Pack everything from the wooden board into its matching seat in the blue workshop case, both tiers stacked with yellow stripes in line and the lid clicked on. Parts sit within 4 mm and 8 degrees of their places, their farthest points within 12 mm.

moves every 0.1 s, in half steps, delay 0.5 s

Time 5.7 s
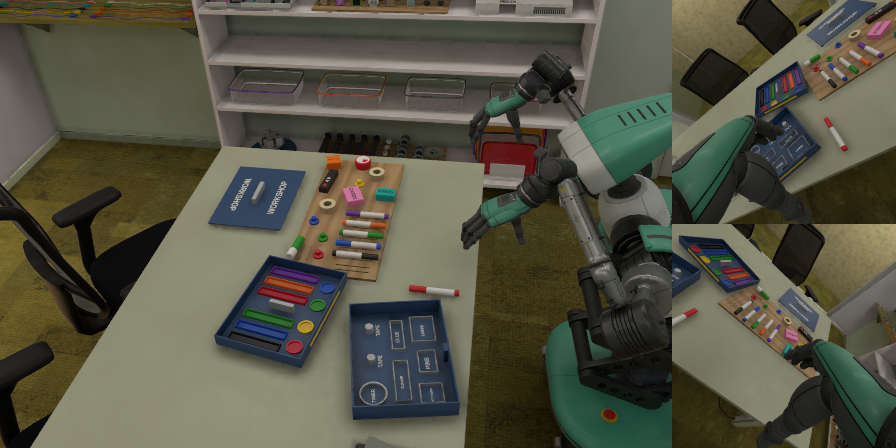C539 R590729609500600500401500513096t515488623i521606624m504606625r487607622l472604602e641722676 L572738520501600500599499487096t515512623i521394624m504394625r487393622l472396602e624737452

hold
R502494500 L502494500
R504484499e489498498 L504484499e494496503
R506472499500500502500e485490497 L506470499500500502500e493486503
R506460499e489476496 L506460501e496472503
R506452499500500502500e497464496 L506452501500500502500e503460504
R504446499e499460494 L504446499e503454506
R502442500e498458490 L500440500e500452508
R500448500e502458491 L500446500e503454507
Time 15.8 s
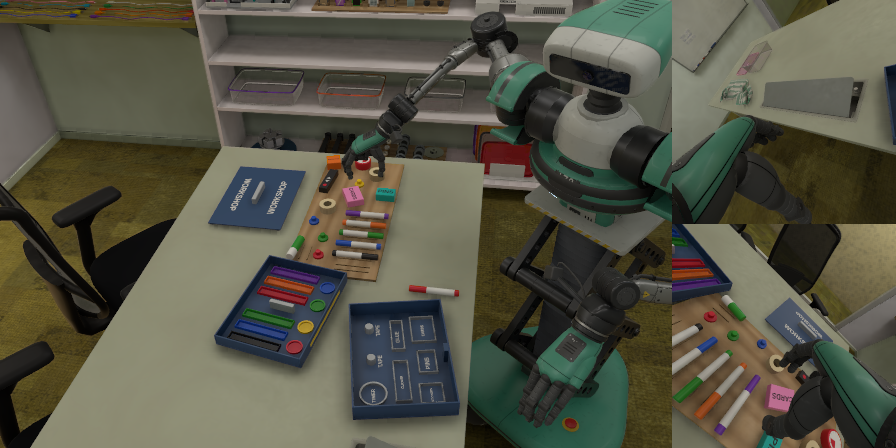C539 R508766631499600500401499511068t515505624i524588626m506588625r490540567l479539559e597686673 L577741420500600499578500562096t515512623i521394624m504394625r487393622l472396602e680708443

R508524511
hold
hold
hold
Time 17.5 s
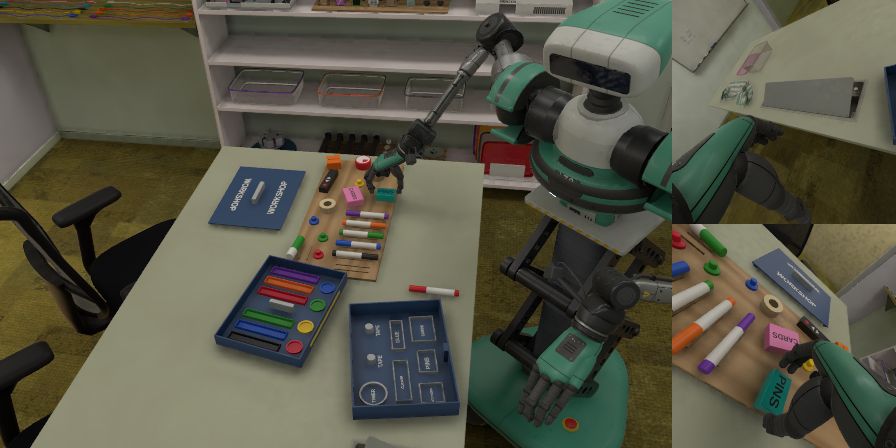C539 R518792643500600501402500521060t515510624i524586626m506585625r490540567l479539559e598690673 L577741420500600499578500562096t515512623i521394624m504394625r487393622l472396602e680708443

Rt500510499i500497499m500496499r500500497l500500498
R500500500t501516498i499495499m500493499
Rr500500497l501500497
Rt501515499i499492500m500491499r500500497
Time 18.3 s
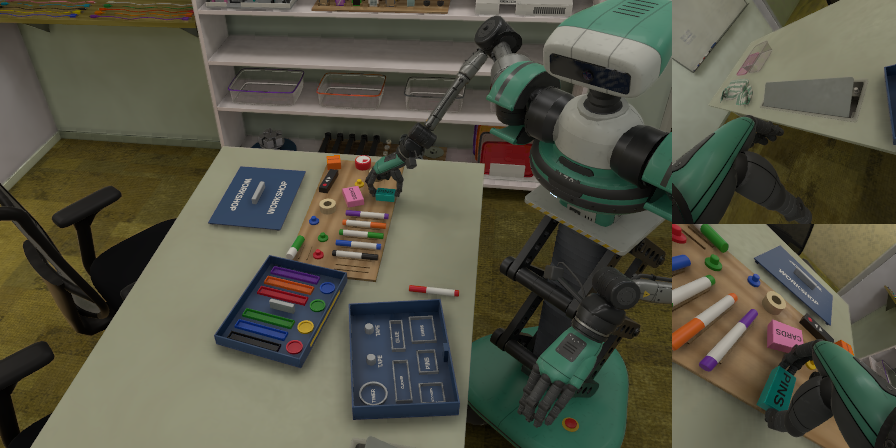C539 R519793643500600501402500521052t515514624i524581625m506581625r490540564l479539557e598690673 L578741420500600499578500562096t515512623i521394624m504394625r487393622l472396602e680708443

R494438489498490500500r500501497l500501498
R488420472498480500500
R474434442500470500500
R460462412500466500500r499501499l500501499
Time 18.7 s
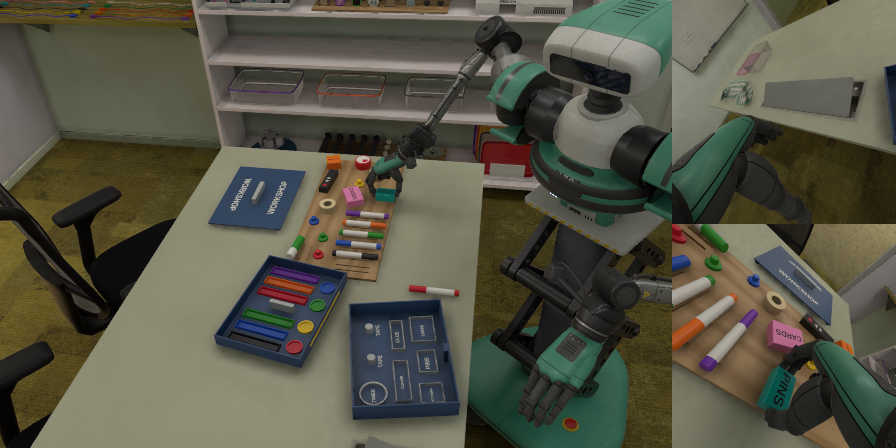C539 R519793643500600501402500521052t515514625i524581626m506580626r490540560l479540555e598689673 L578741420500600499578500562096t515512623i521394624m504394625r487393622l472396602e680708443

R457486394500464500500
R462498389500464500500
R474500387500464500500i500493499r500501499l500501499e423532493
R481498383498464500500e427534490
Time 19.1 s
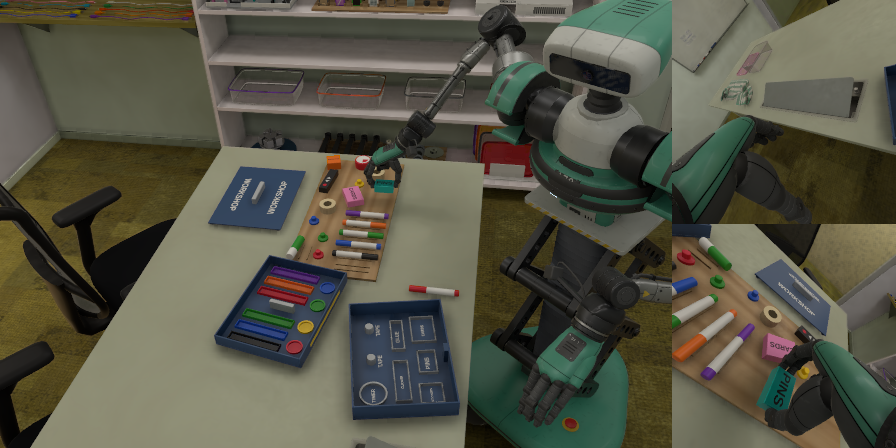C539 R517779640500600500401500512052t515514625i524581626m506580626r491541557l479541552e597678671 L578741420500600499578500562096t515512623i521394624m504394625r487393622l472396602e680708443

R487498382498464500500e426534486
R494500383500464500500
R502498384500466500500
R510500384498466500500
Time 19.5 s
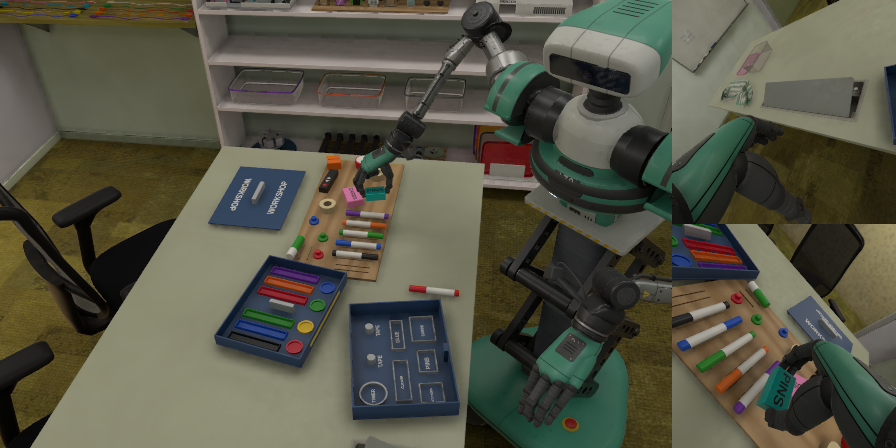C539 R508777618500600501401500486052t516514625i524581626m506580626r490542557l478541552e581681670 L577741420500600499578500562096t515512623i521394624m504394625r487393622l472396602e680708443

R516498385498464500500
R521498386498464500500
R525498385500464500500
R526500385500464500500
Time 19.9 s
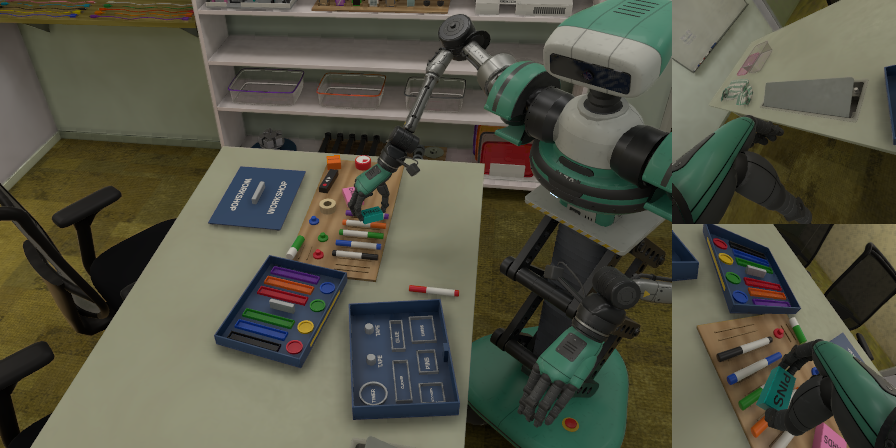C539 R506777594500600501408500461052t516514625i524581625m507580626r490542556l478542551e565688666 L578741420500600499578500562096t515512623i521394624m504394625r487393622l472396602e680708443

R531500386500464500500
R531498388498466500500
R533498388498466500500
R535498387498464500500e448538421
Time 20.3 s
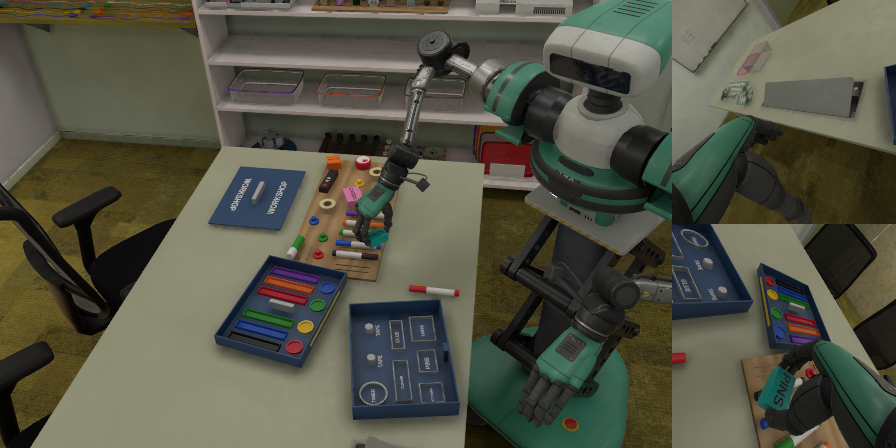C539 R510777567500600501423500436052t516514625i524581625m507580626r490542556l478542551e551697658 L578741420500600499578500562096t515512623i521394624m504394625r487393622l472396602e680708443

R535498387498464500500e451530414
R534498390498464500500
R535498389500464500500
R535498389500464500500
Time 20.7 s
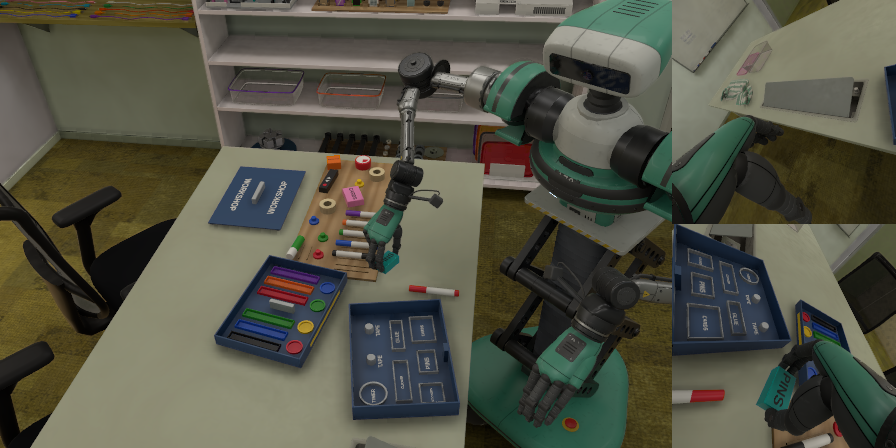C539 R515777546500600501439501421052t516514625i524581625m507580626r490542556l478542551e538707645 L577741420500600499578500562096t515512623i521394624m504394625r487393622l472396602e680708443

R537498389498466500500
R535500389498466500500
R534504393498466500500e492510396
R530512402498468500500e499508402
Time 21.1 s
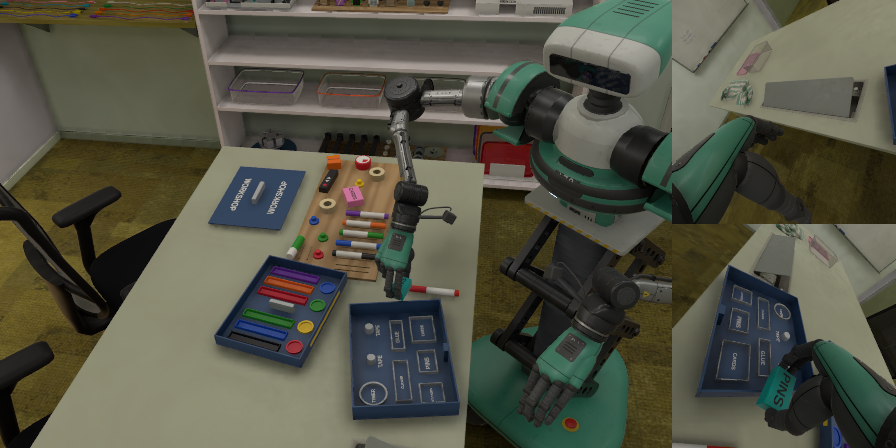C539 R522777523500600501461501408052t516514625i524581625m507580626r490542556l478542551e529713626 L577741420500600499578500562096t515512623i521394624m504394625r487393622l472396602e680708443

R522524433498476500500
R513530463498486500500
R504522489498494500500
R500508498
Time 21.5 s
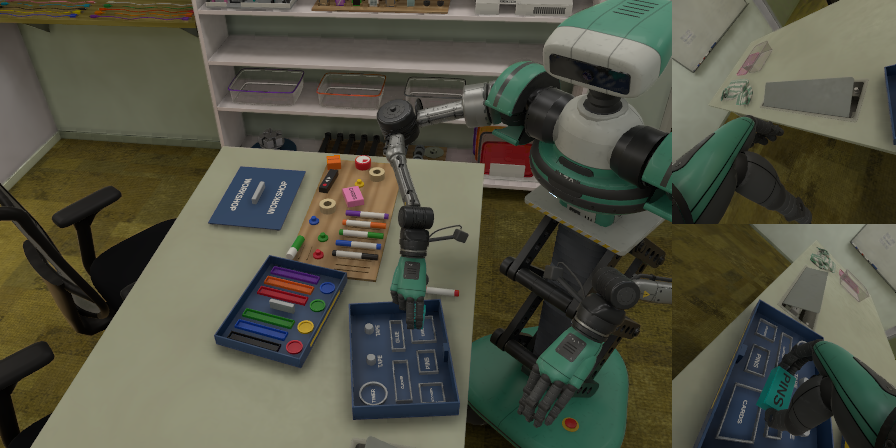C539 R530777499500600501486501401052t516514625i524581625m507580626r490542556l478542551e526717603 L577741420500600499578500562096t515512623i521394624m504394625r487393622l472396602e680708443

hold
hold
R497516505
R493532507500498500500
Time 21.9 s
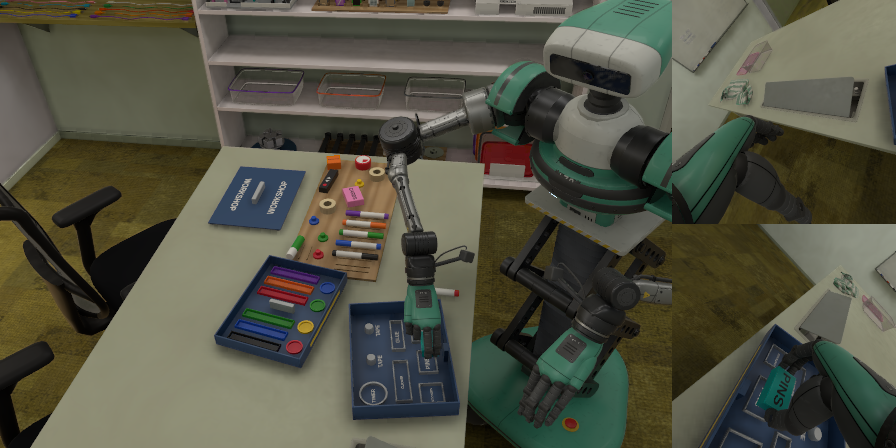C539 R534782486500600501501501400052t516514625i524581625m507580626r490542556l478542551e527719593 L577741420500600499578500562096t515512623i521394624m504394625r487393622l472396602e680708443

R495542507
R498538502500498500500
R500532500
R502524500t501512499i499495500m499494499r500501500
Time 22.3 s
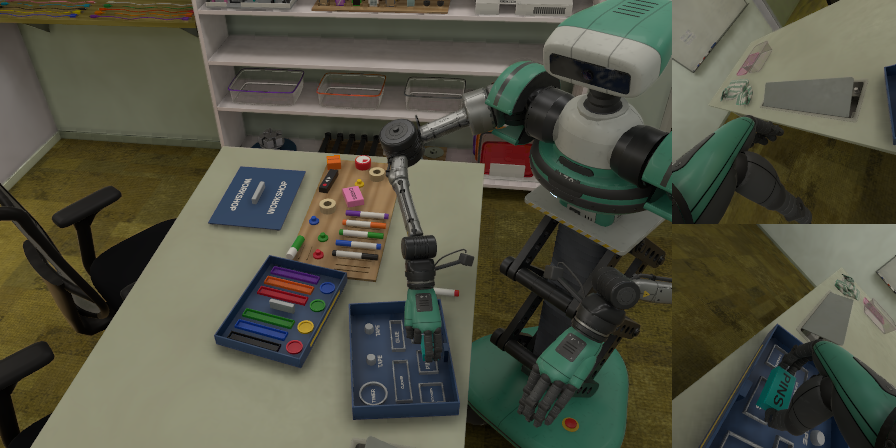C539 R533783486500600500502500400052t516514625i524581625m507580626r490542556l478542551e527720593 L578741420500600499578500562096t515512623i521394624m504394625r487393622l472396602e680708443

Rt500504500i500498500m500498500r500501500
Rt500499500i500501500m500501500r500499500
Rt500499500i500501500r500499500
Rt500498500i500502500m500502500
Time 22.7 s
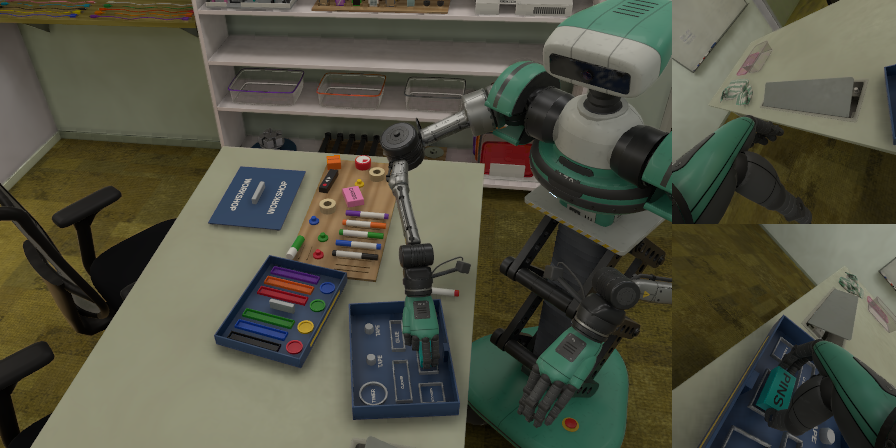C539 R533792487500600500503500400052t516514625i524581625m507580626r490542556l478542551e528723593 L577741420500600499578500562096t515512623i521394624m504394625r487393622l472396602e680708443

Rt500498500i500502500m500502500
Rt500496500i500503500m500504500
Ri500502500m500502500r500500501l500499501
Ri500501500r500498503
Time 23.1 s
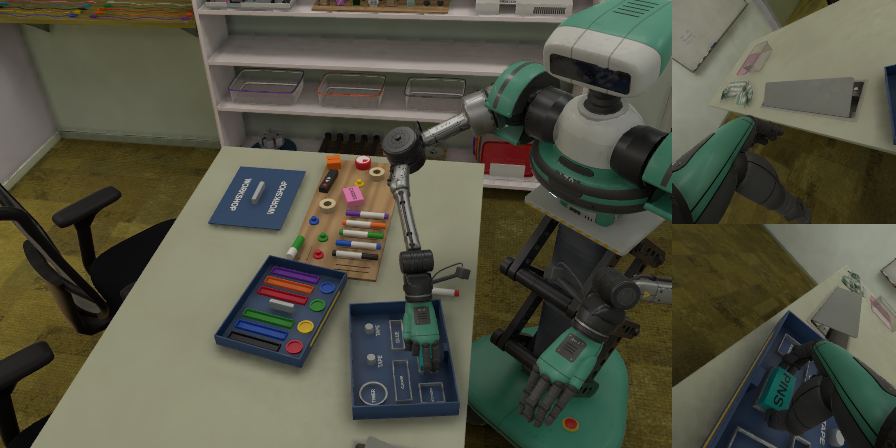C539 R533793487500600500503500400054t516513625i524582626m506582626r490542556l478542551e528724593 L578741420500600499578500562096t515512623i521394624m504394625r487393622l472396602e680708443

Rr500499506l500499504
Rr500499504l501498506e507520505
Rr500500503e518544509
Rr500500502l500500503e527558511
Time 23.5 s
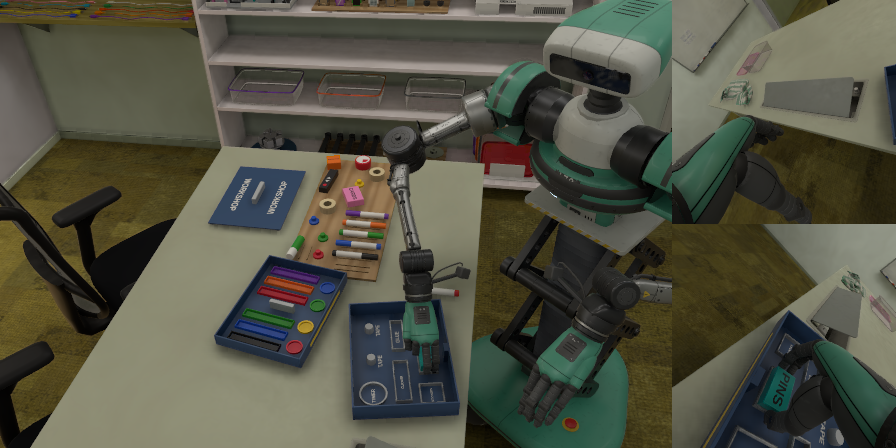C539 R533793487500600500503500400060t516510625i524585626m506585626r490542556l478542551e528724593 L578741420500600499578500562096t515512623i521394624m504394625r487393622l472396602e680708443

R500498500r500500502l500500502e530560508
Rr500500502e536560505
Rr500500502e539560503
Rr500500502l501500501e542556498
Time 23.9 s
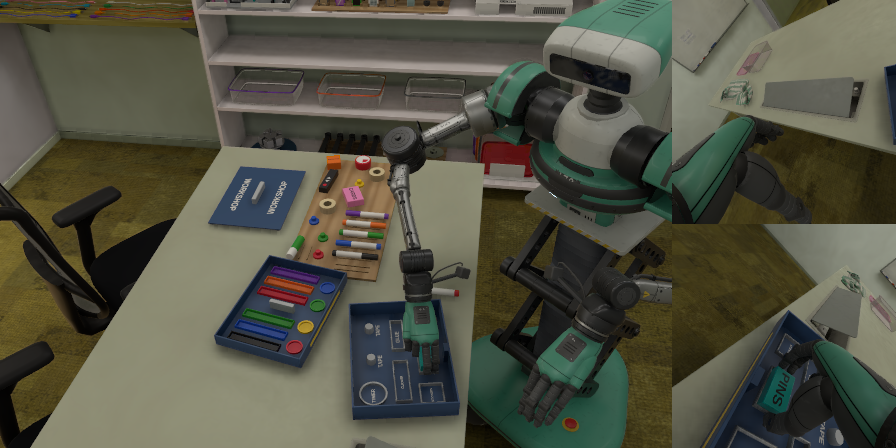C539 R533793487500600500503500400062t516508625i524585626m506585626r490540561l478540556e530728594 L578741420500600499578500562096t515512623i521394624m504394625r487393622l472396602e680708443

Rr500500502e546556495
Rl500499501e551554490
R500500500e555552487
Re558548483
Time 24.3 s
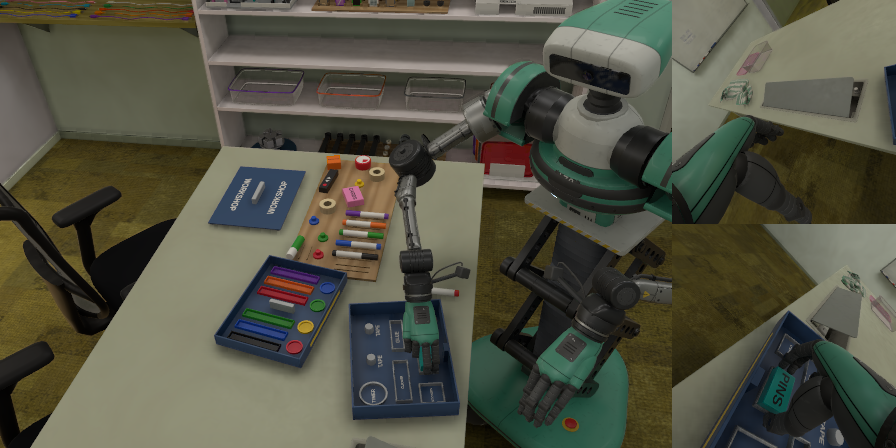C539 R533793487500600500503500400062t516508625i524585626m506585626r490540564l478540559e537740595 L577741420500600499578500562096t515512623i521394624m504394625r487393622l472396602e680708443

Re557542479
R500500500
hold
hold
